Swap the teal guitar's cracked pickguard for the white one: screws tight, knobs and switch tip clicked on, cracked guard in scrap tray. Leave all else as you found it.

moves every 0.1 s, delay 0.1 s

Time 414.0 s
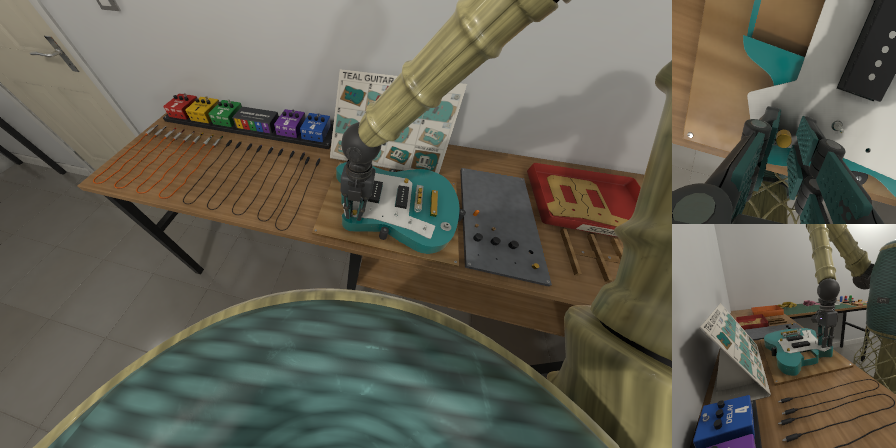C554 R516640366500600500599500489019e576484329 E507555

R500501500500444500500
R500500500500444500500e534525509
R499500500499445500500
R499500500499445500500e527524508
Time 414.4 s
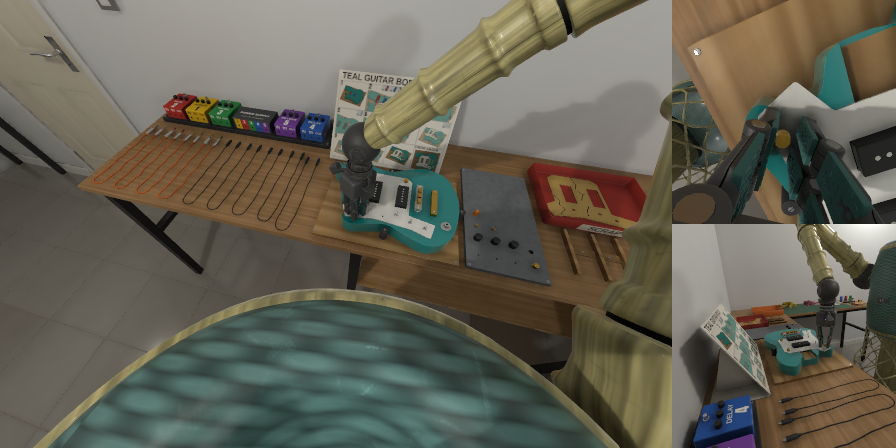C554 R516640366500600500573500568019e593495334 E507555

R499500500500446500500e525523506
R500500499500447500500
R500500499500447500500e519520505
R499500500500448500500
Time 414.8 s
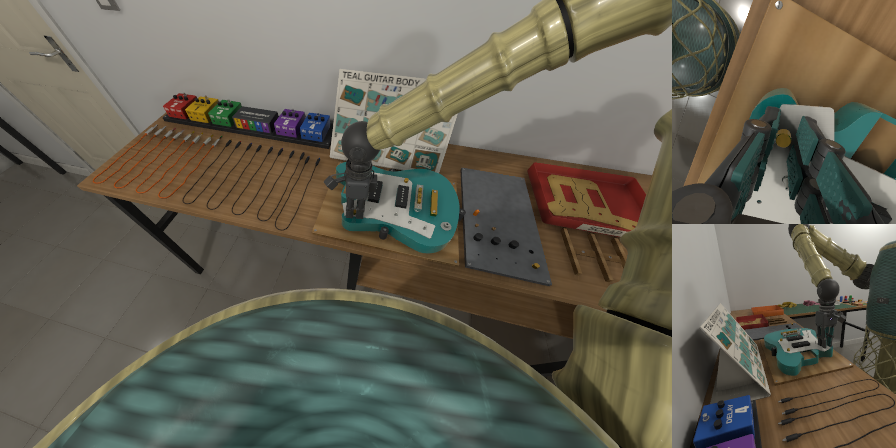C554 R516639366500600500499500600019e603505337 E507555

R499500500500448500500e516518504
R500500500500448500500
R500500500500449500500e514517503
R499500500500450500500
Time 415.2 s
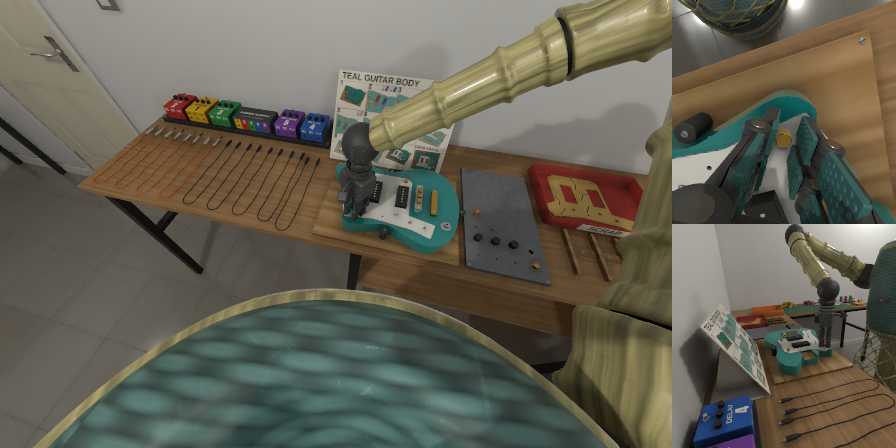C554 R516640366500600500428500569019e610513339 E507555

R500501500499450500500e511515502
R499500500499449500500
R500500499500449500500e510514502
R499500499500460500481
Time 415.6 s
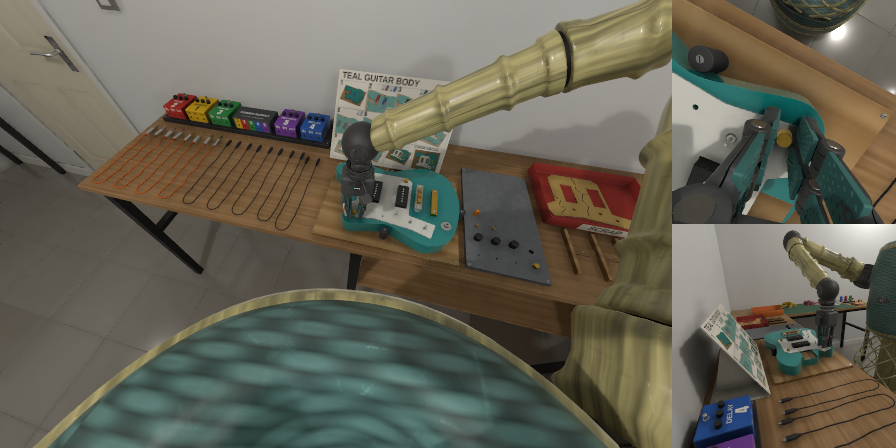C554 R516640366500600499400500499019e615519340 E507555

R500500500500482500500
R500500500500506500500
R500500501500530500500e497495499
R500499500500546500500
